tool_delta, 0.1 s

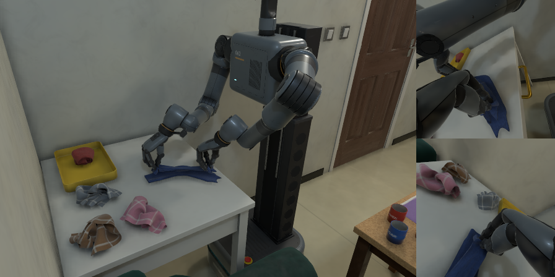R -210 640 1014, 0 100 -1, -91 -1 -42, 0, tips 15 40 124, 24 50 125, 6 51 125, -13 48 120. L 4 639 1023, -1 100 -1, 91 1 -42, 0, tips 15 -39 124, 24 -49 124, 6 -51 126, -13 -48 121. Base. Camera 1477, 0 46 89, 100 0 0

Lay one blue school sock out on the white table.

R499500500t507538479i498476487m500488493r500500500 L501499500500500500501t507461479i498523488m500515491r500500500 B500500500
